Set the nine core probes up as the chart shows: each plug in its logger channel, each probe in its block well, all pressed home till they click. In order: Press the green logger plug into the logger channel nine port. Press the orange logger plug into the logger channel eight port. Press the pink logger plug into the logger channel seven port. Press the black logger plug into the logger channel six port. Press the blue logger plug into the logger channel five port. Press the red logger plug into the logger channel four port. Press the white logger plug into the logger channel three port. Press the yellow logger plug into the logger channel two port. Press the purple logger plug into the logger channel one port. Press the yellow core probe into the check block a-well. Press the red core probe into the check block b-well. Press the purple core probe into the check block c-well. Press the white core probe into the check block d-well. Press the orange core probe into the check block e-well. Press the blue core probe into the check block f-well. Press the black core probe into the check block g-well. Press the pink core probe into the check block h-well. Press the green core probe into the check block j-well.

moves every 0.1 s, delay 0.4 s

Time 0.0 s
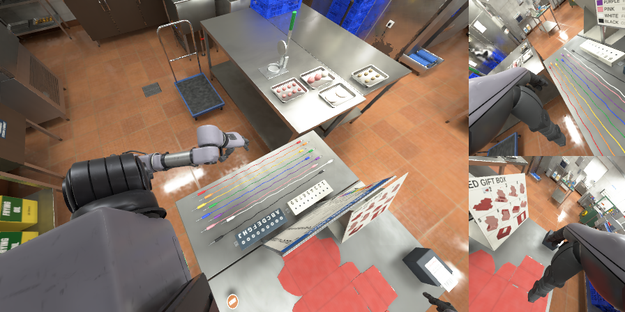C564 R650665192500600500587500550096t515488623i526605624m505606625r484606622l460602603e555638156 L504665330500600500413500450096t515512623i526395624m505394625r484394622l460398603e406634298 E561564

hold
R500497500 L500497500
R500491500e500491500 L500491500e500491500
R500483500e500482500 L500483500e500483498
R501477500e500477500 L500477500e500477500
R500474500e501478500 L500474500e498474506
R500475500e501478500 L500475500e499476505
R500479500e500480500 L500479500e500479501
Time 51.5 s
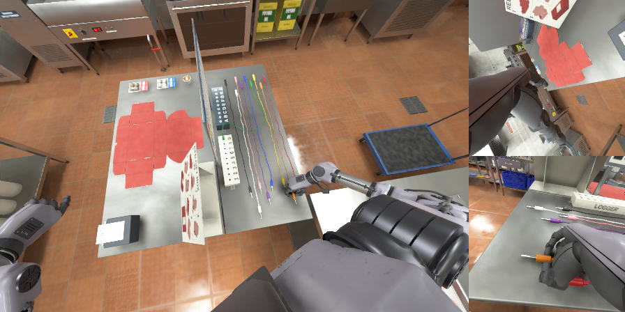C569 R577712277503590457400506506002t516533607i522557608m505544573r489540565l473538559e636611253 L356622251422549538443467425072t515512623i526396624m505456574r489460566l473463559e409614146 E466569

R497489505m500500497r500500497l500500498
R493483509t504510496m500500497r500501497l500500498
R486478516
R478475521502500501500m500500497r500501498l500501498
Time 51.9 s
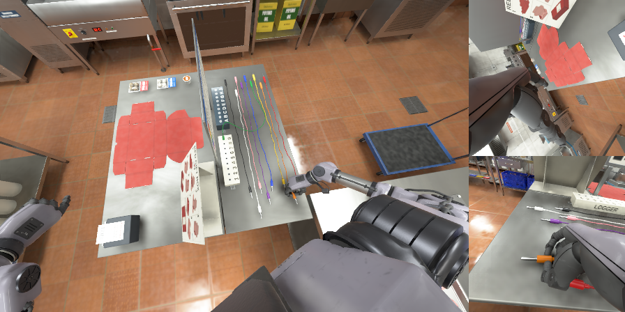C569 R576711278503590457400506506000t514535607i522556608m505544569r489540561l473538556e636611253 L356622251422549538443467425072t515512623i526396624m505456574r489460566l473463559e409614146 E466569

R469473528506498504500
R463473532511496507500
R458476535514495508500m500501498r500501499l500501499
R457480534515496508500t503511494i499490494
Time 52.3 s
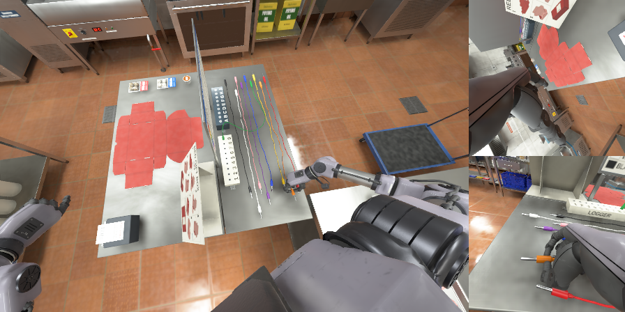C569 R573704281503590458400506506001t514534608i522556609m505544566r488541558l473537554e638606260 L356622251422549538443467425072t515512623i526396624m505456574r489460566l473463559e409614146 E466569

R455482533516496509500t503510495i499491495r500501499l500501499
R457484533517495510500t504511494l500501499
R456485533518494510500t504514493i499488493
R457488532519494510500t504511495i499490495
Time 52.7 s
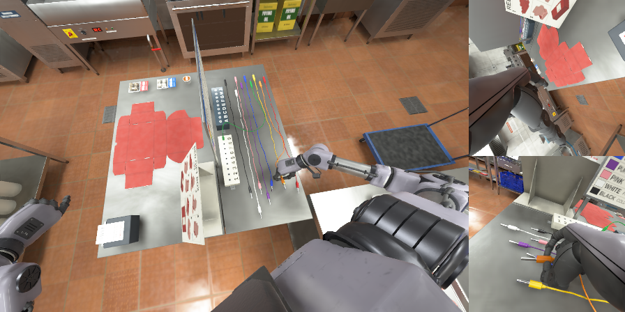C569 R555692297496596473400496500001t514534608i522556609m505544563r488542556l473539552e636606266 L356622251422549538443467425072t515512623i526396624m505456574r489460566l473463559e409614146 E466569

R456489532520494511500i499491495
R456490532520494511500
R456492532521494511500t504514493i499488493
R457494531522494512500t503510495i499491495
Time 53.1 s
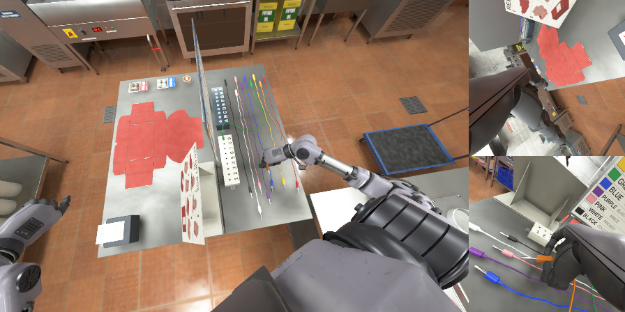C569 R536686311483599497402483489001t514534607i522556609m505545563r488543556l472540551e626622263 L356622251422549538443467425072t515512623i526396624m505456574r489460566l473463559e409614146 E466569

R459495529522494512500t503513494i499489494
R460496528522494512500t504515492i499487492
R461498526523493512500t504517490i499485490
R463501524523493512500t505519489i499483488
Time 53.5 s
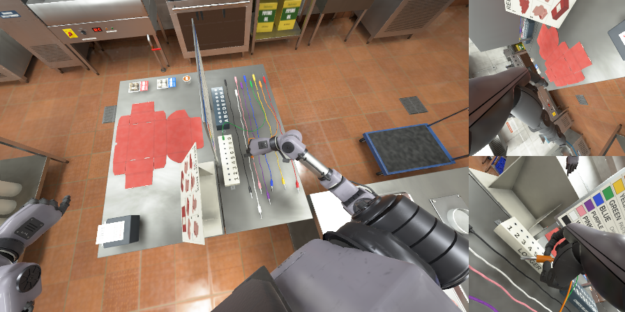C569 R516681326466591523408472474001t515534608i522556609m505545563r488543556l472540551e607638261 L356622251422549538443467425072t515512623i526396624m505456574r489460566l473463559e409614146 E466569

R467503522522493512500t506521487i499482487
R471505519521494512500t506522487i499481487
R476507515519495510500
R482508511515495507500
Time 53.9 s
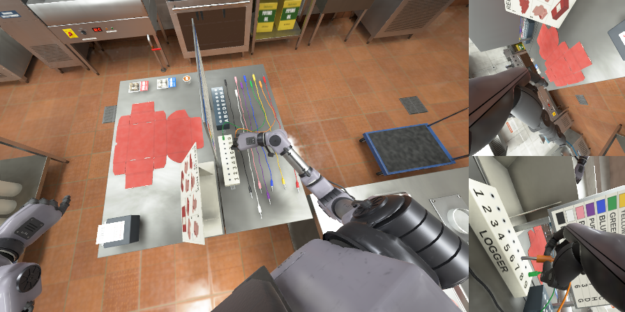C569 R498680338447571545417467454001t514535607i522556609m505545563r488543556l472540551e590645263 L356622251422549538443467425072t515512623i526396624m505456574r489460566l473463559e409614146 E466569

R488509508508497504500
R492511506503499502500t506518490i499484490r500501499
R496509502t505513493i499488493m500501499l500501499
R499505500t504509495i499492496
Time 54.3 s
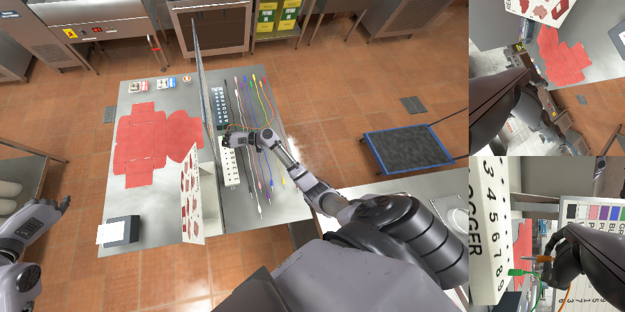C569 R485681346433547557427470439000t514535607i522556609m505545563r488543556l472540551e578647268 L356622251422549538443467425072t515512623i526396624m505456574r489460566l473463559e409614146 E466569

hold
R500501500t504510495
hold
hold
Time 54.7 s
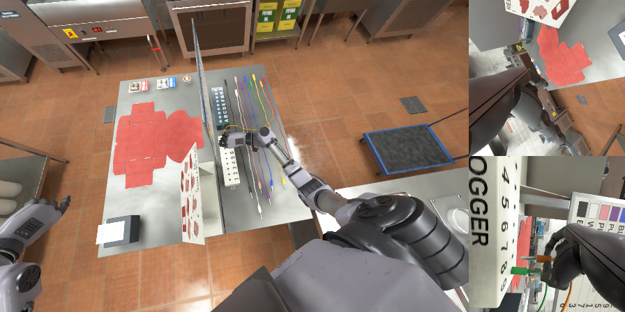C569 R482685348430542558429470436000t514535607i522556609m505545562r488543555l472540551e573647271 L356622251422549538443467425072t515512623i526396624m505456574r489460566l473463559e409614146 E466569

hold
hold
R500503500
R499505500
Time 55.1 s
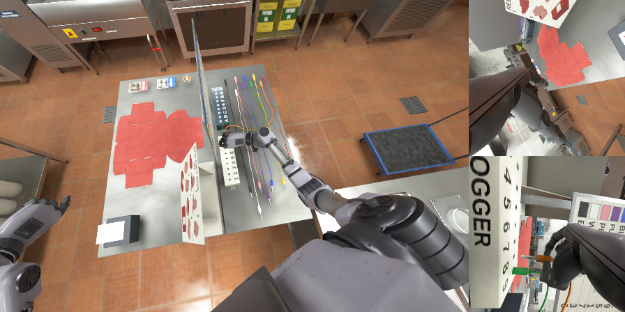C569 R482685348430542558429470436002t515534607i522556609m505546562r488544555l472541550e573647271 L356622251422549538443467425072t515512623i526396624m505456574r489460566l473463559e409614146 E466569

R499505500
R500504500
hold
R500501500
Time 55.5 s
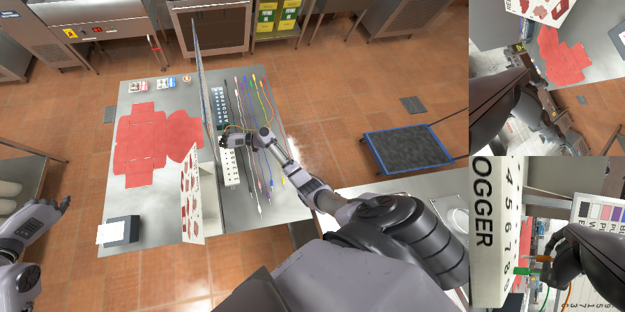C569 R482686348430542558429470436002t516534607i522556609m505546562r488544555l472541550e572647271 L356622251422549538443467425072t515512623i526396624m505456574r489460566l473463559e409614146 E466569

hold
hold
hold
R500500501
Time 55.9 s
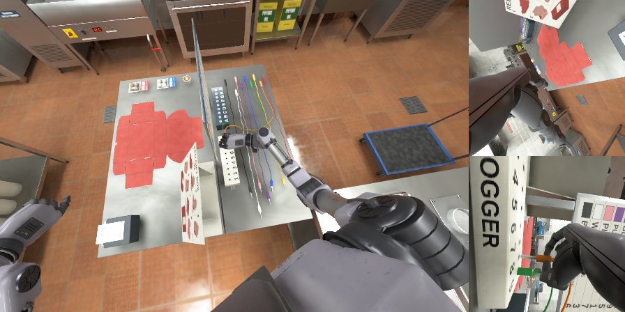C569 R482687348430542558429470436002t516534607i522556609m505546562r488544555l472541550e572647271 L356622251422549538443467425072t515512623i526396624m505456574r489460566l473463559e409614146 E466569

R500500502
R501501501
R501502500
hold
R499502500
R499503500
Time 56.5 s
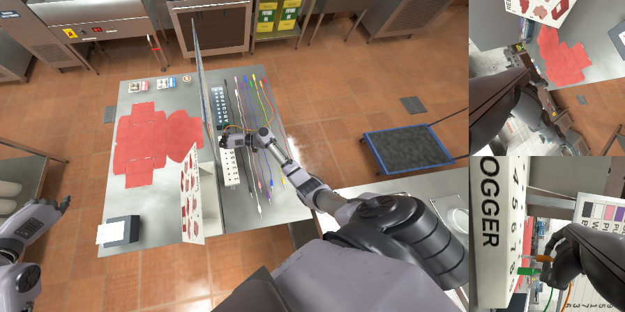C569 R481688348430542558429470436002t516534607i522556609m505546562r488544555l472541550e571647272 L356622251422549538443467425072t515512623i526396624m505456574r489460566l473463559e409614146 E466569

R500503500
R501503500
R501502499
R500502499
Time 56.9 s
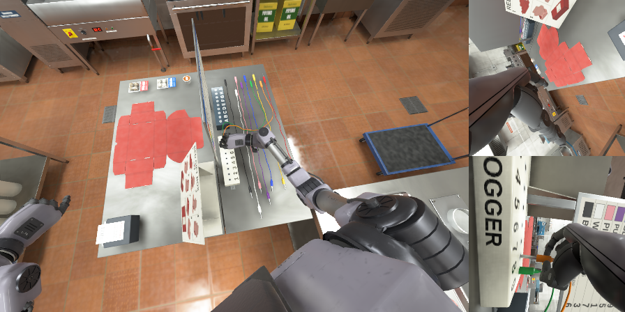C569 R482688348430542558429471436002t516534607i522556609m505546562r488544555l472541550e571647272 L356622251422549538443467425072t515512623i526396624m505456574r489460566l473463559e409614146 E466569

R500502499
hold
R500501499
hold
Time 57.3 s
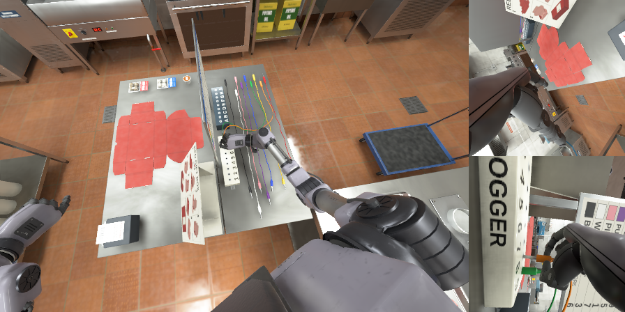C569 R482689348430542558429470436002t516534608i522556609m505546562r488544555l472541550e571647272 L356622251422549538443467425072t515512623i526396624m505456574r489460566l473463559e409614146 E466569

hold
R500500500
hold
R500502500t503509496i499493496m500499501r500500501l500499501
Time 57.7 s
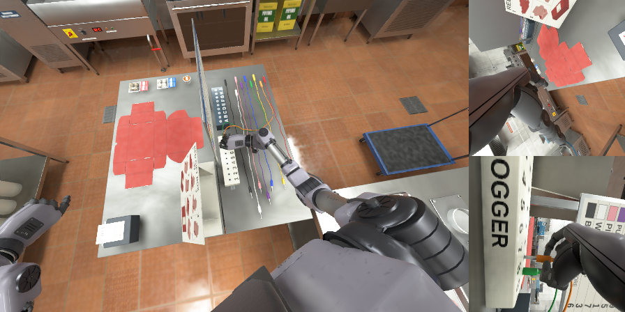C569 R482690348430542558429471436002t516534608i522556609m505546562r488544555l472541550e571647272 L356622251422549538443467425072t515512623i526396624m505456574r489460566l473463559e409614146 E466569

R500504500
R500505500t503508496i500494496
R501505499i500494497
R501506499t503509496i499492496
R501507499t503510495i499491495
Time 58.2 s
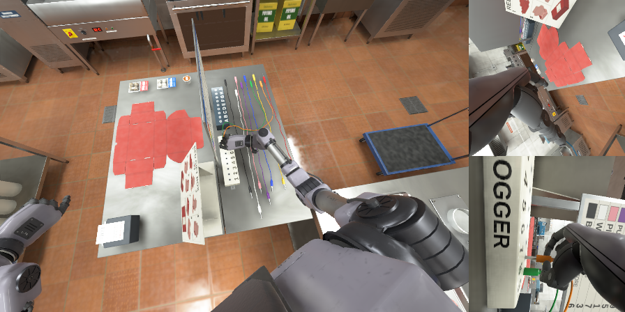C569 R482691348430542558429471436002t515534608i522556609m505545562r488544555l472540550e571647272 L356622251422549538443467425072t515512623i526396624m505456574r489460566l473463559e409614146 E466569

R501507499t503512494i499489494
R501506499t504513493i499488493
R502507499t504515493i499487492
R502508499i499486492
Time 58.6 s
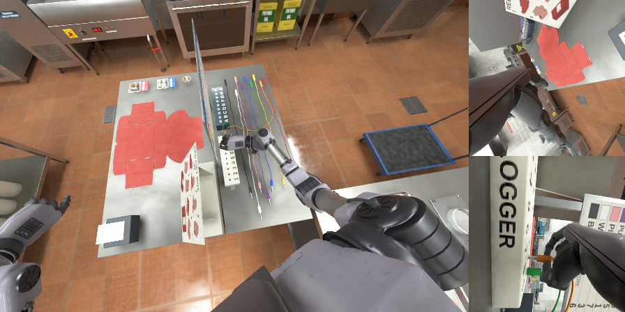C569 R482692348430542558429471436001t515534607i522557609m505545563r488544556l472540551e570647272 L356622251422549538443467425072t515512623i526396624m505456574r489460566l473463559e409614146 E466569

R502508499
R502509499t506514493
R502510499
R503511498
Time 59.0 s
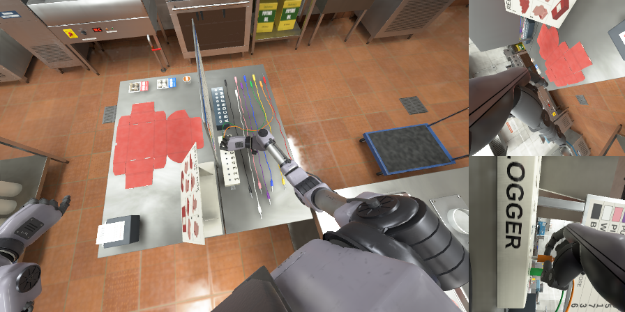C569 R482694348430542558429470436000t514535607i522557608m505545563r488544556l472540551e570647273 L356622251422549538443467425072t515512623i526396624m505456574r489460566l473463559e409614146 E466569

R503511498
R502509499
hold
hold
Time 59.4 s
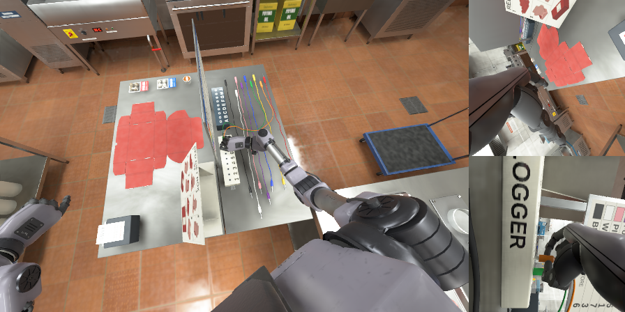C569 R482696348430542558429470436000t513536607i522557609m505545563r488544556l472540551e569647273 L356622251422549538443467425072t515512623i526396624m505456574r489460566l473463559e409614146 E466569

hold
R501502500t505510495i499489494
R500500500t502504498i500496498
R501499500t499500500i500500501
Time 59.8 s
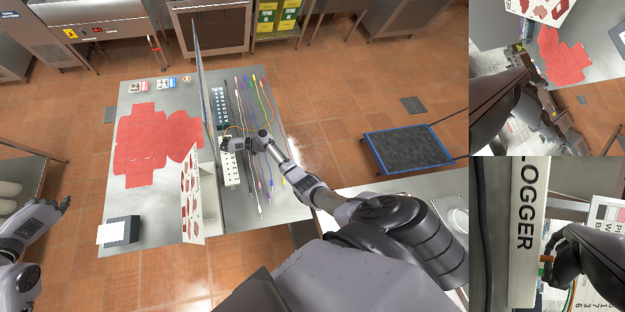C569 R482697348430542558429470436000t513536607i522557609m505545563r488544556l472540551e568646274 L356622251422549538443467425072t515512623i526396624m505456574r489460566l473463559e409614146 E466569

R502499500t500499500i500501500
R505497498
R509495495t500499500i500500499
R518491488t500497500i500502499
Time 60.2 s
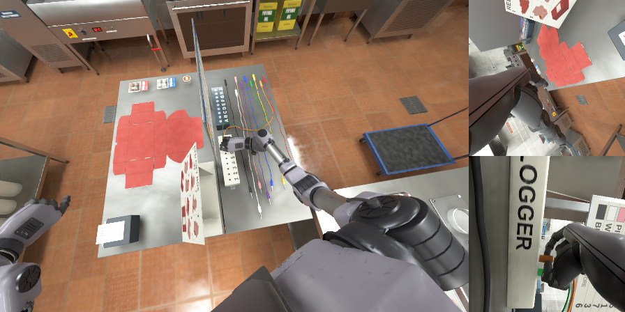C569 R482697348430542558429470436001t513535607i522557609m505545563r488544556l472540551e568646274 L356622251422549538443467425072t515512623i526396624m505456574r489460566l473463559e409614146 E466569

R526488482498501499500i500503499
R532487475490503495500t501497500m500499504r500498503l500499503
R533487471483505491500t501498501m500498507r500497506l500499504
R530488471479507490500t502498501i500501501m500499509r500497507l500499504
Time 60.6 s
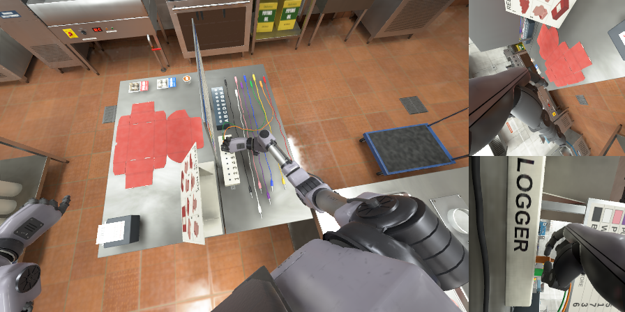C569 R485695346430542558429471436003t513534607i522559609m505545563r488544556l472540551e571647272 L356622251422549538443467425072t515512623i526396624m505456574r489460566l473463559e409614146 E466569

R526491474479508490500r500499506l500499505
R524494476478508490500m500501504r500500504
R522496477478508490500m500500502r500500503l500499504
R520498478478508489500m500500502
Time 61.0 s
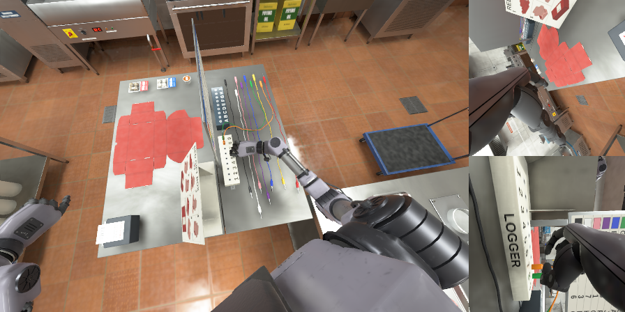C569 R497691337437555554424468443007t514531607i522562609m505543566r488542559l473539553e588646262 L356622251422549538443468425072t515512623i526396624m505456574r489460566l473463559e409614146 E466569

R519499479478508489500
R518500480478508489500
R518501480478508489500
R517503480478507489500
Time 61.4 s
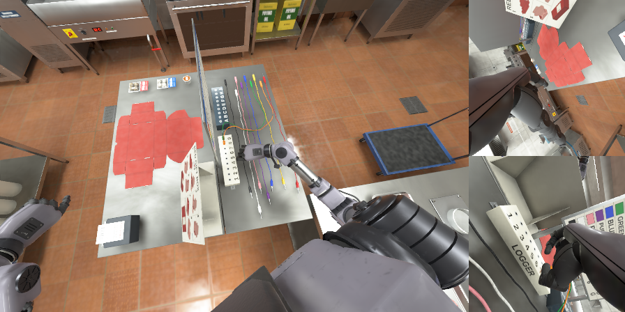C569 R510688324455582536412467466009t515530608i522563610m505543573r489540565l473538559e599643254 L356622251422549538443468425072t515512623i526396624m505456574r489460566l473463559e409614146 E466569

R516504481478507489500
R516506482478508489500
R515508482477508489500
R514511482477507489500
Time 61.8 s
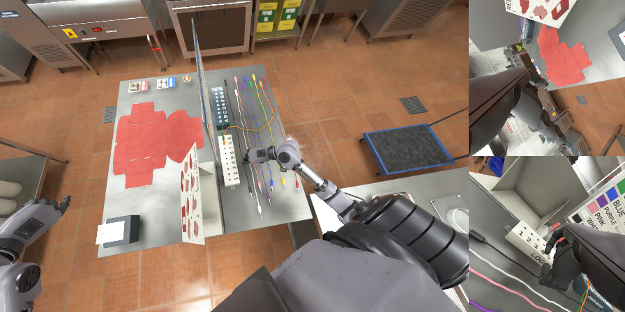C569 R519689314474596511404475487009t515530608i522563610m505543574r489540566l473538560e603641252 L356622251422549538443467425072t515512623i526396624m505456574r489460566l473463559e409614146 E466569

R513514484478507489500
R510515487482506491500
R508516490486505493500
R505516494492503496500
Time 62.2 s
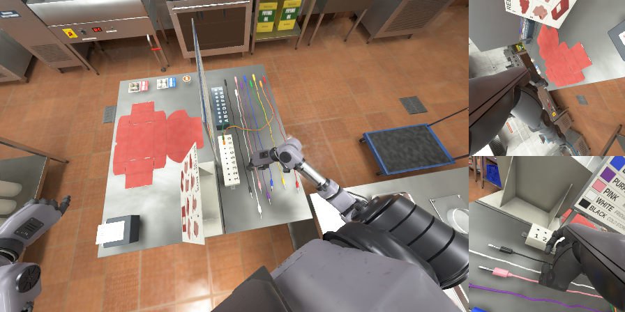C569 R526692305490598482401490504009t515530608i522563610m505543574r489540566l473538560e605640253 L356622251422549538443467425072t515512623i526396624m505456574r489460566l473463559e409614146 E466569

R503514497497501498500
R501510498499500499500
R500506499
hold
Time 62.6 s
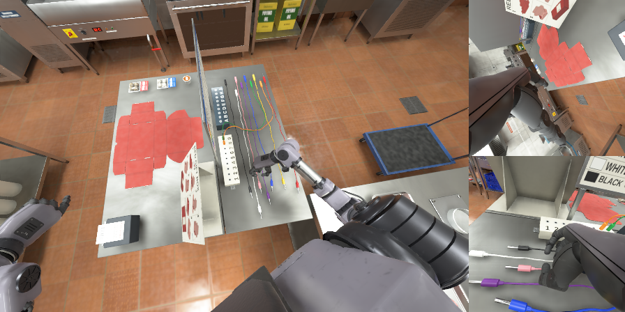C569 R531699299499591459401505513009t515530608i522563610m505543574r489540566l473538560e602642253 L356622251422549538443467425072t515512623i526396624m505456574r489460566l473463559e409614146 E466569

hold
hold
R501507488500495500500
R501513478500490500500
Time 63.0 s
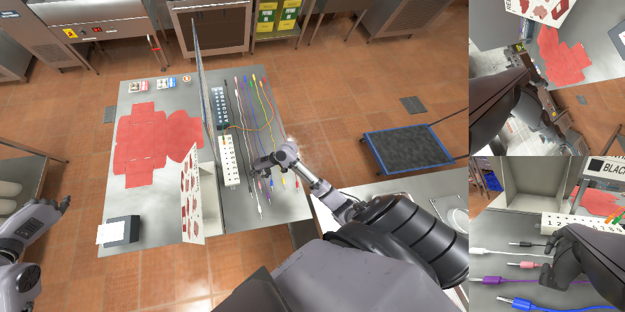C569 R531702299500590457401506513009t515530608i522563610m505543574r489540566l473538560e600643253 L356622251422549538443467425072t515512623i526396624m505456574r489460566l473463559e409614146 E466569

R501515479
R502514488500497500500
R502512494
R500509497
R500506498
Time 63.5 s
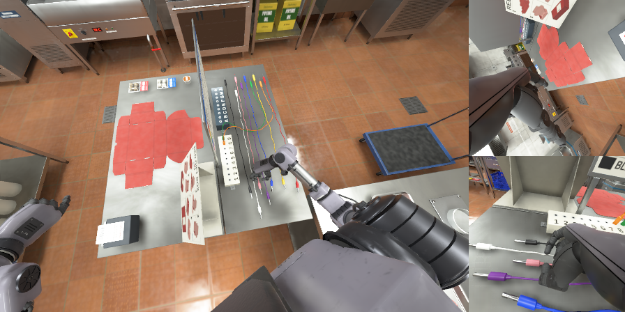C569 R532704296502590457401506508009t515530608i522563610m505543574r489540566l473538560e598644249 L356622251422549538443467425072t515512623i526396624m505456574r489460566l473463559e409614146 E466569

R500504500
hold
R500501501
Rt500500501
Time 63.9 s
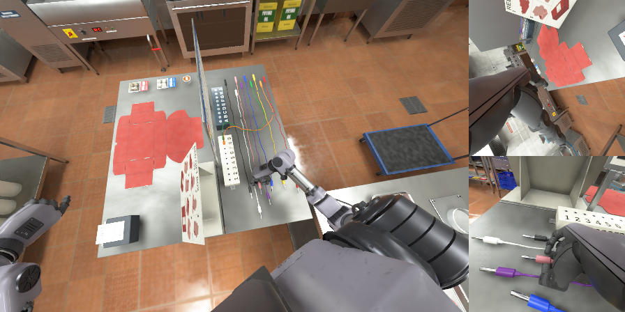C569 R533710290504590457400506503009t515530608i522563610m505543574r489540566l473538560e596645246 L356622251422549538443467425072t515512623i526396624m505456574r489460566l473463559e409614146 E466569

hold
R500500500
hold
Rt500500501i500499500
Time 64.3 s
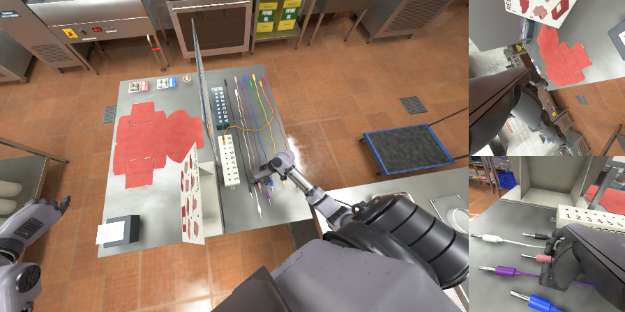C569 R533711290504590457400506503009t515530608i522563610m505543574r489540566l473538560e595646246 L356622251422549538443467425072t515512623i526396624m505456574r489460566l473463559e409614146 E466569

Rt500504500i500495500
hold
Rt500504500i500495500
Rt499500500
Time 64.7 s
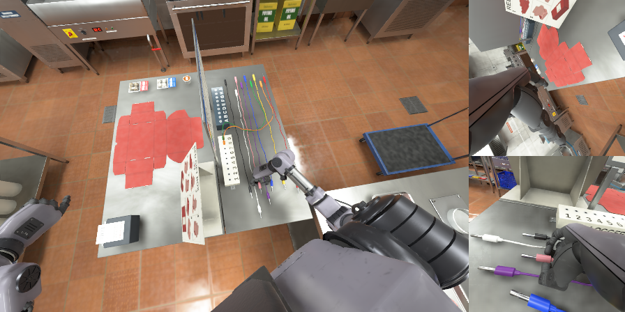C569 R533711290504590457400506503008t516530608i522563610m505543574r489540566l473538560e595646246 L356622251422549538443467425072t515512623i526396624m505456574r489460566l473463559e409614146 E466569

Rt500506497i499493496m500500499r500500499l500500499
Rt502515492i499484490m500500497r500500497l500500497
Rt503524486i498478483
Rt503520490i498482488m500500497r500500497
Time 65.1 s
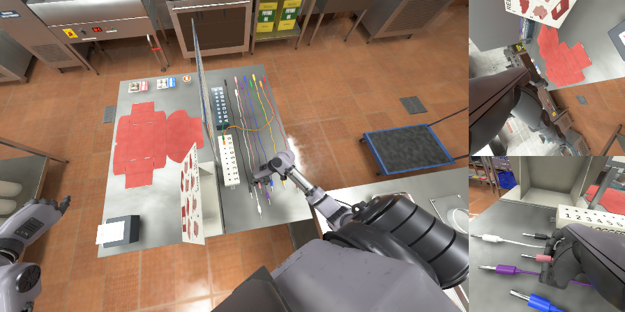C569 R533711290504590457400506503003t516533608i522559610m505543574r489540566l473538560e595646246 L356622251422549538443467425072t515512623i526396624m505456574r489460566l473463559e409614146 E466569

R500498501t503515493i499486492m500500497r500500497l500500498
R500496501t505516492i499485491m500500497l500500498
R499490504t505513494i499488493m500500497r500500497l500500498
R497484507t504511496i499490495m500500497r500501497l500500498
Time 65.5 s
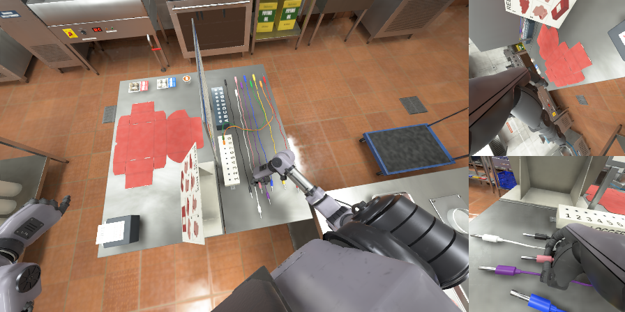C569 R533711290504590457400506503000t514534607i522555608m505543572r489540564l473538557e595646246 L356622251422549538443467425072t515512623i526396624m505456574r489460566l473463559e409614146 E466569

R493476513501500501500m500500497l500501498
R488470518503499502500m500500497r500501497l500501498
R483467524509497505500
R477467529516496509500i499490494m500501498r500501498l500501498
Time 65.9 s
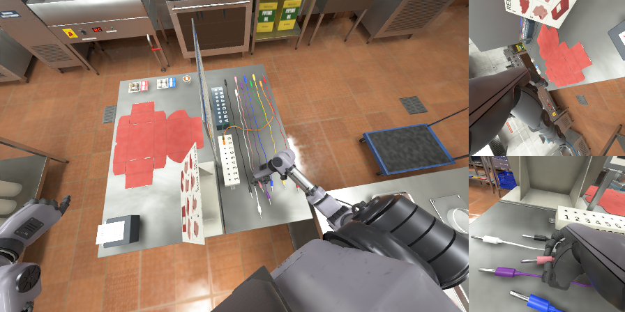C569 R533709291504590457400506503000t512535608i522555609m505543568r489540560l473538555e596645247 L356622251422549538443467425072t515512623i526396624m505456574r489460566l473463559e409614146 E466569

R475470531520494512500
R475476529520493512500t505513493i499488492r500501499l500501499
R475481528521493512500t505516492i499486491m500501499r500501500l500501499
R476485525521494512500t506518490i499484489
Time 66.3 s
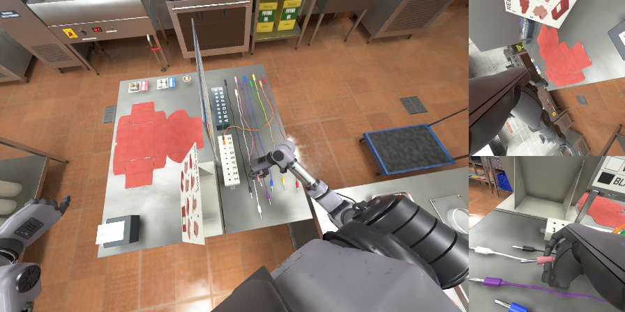C569 R528698299502593463400503502000t512534608i522555609m505543565r488541557l473539553e597645252 L356622251422549538443467425072t515512623i526396624m505456574r489460566l473463559e409614146 E466569

R477487524522494512500t506520489i499482487
R478490522521494512500t507522487i499480485
R479492521521494512500t507523486i499479484
R479493520522494512500
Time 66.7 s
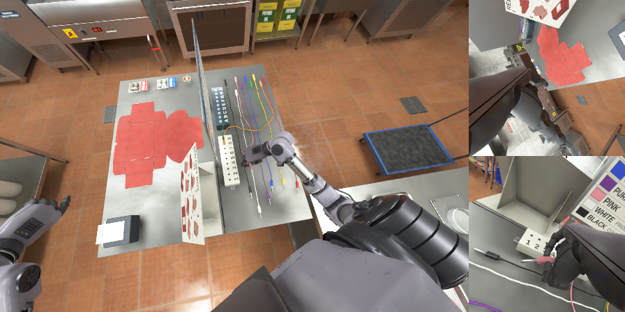C569 R516687312487599491401486490000t512535608i522555609m505545563r488543556l472540551e593645256 L356622251422549538443467425072t515512623i526396624m505456574r489460566l473463559e409614146 E466569

R479495519522494512500
R480497518521494512500t508522487i499480485
R480499517521494512500t508519489i499482487
R481501516521494512500
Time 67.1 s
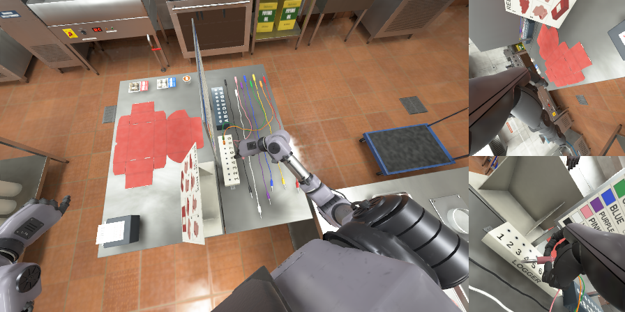C569 R505682323468593519407474475000t512535608i522555609m505545563r488543556l472540550e589647257 L356622251422549538443467425072t515512623i526396624m505456574r489460566l473463559e409614146 E466569

R481503515521493512500t507517491i499484489
R482504514521493512500t507519489i498482487
R484506512519495511500t507517491i499484489
R487508509516496509500t508519489i499482487
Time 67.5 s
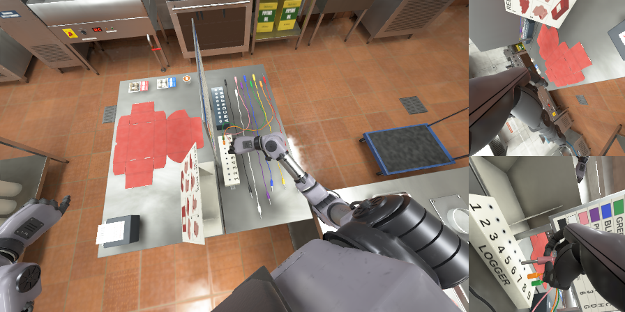C569 R496680332450575543416468457000t511536607i522555609m505545563r488543556l472540550e585648258 L356622251422549538443467425072t515512623i526396624m505456574r489460566l473463559e409614146 E466569

R490510506509497505500t507516492i499485490m500500499r500500499
R493511504t506511495i499489493
R495509503501499500500t506510496i499490494
R498506501
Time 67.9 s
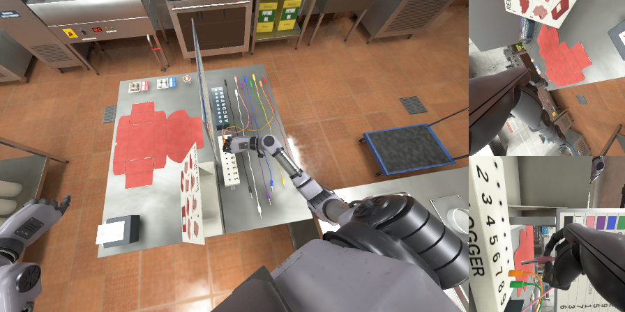C569 R487680338434550556426469440000t511535608i522555609m505545563r488543556l472540550e581648261 L356622251422549538443467425072t515512623i526396624m505456574r489460566l473463559e409614146 E466569

Rt505511495
hold
R500500500
hold
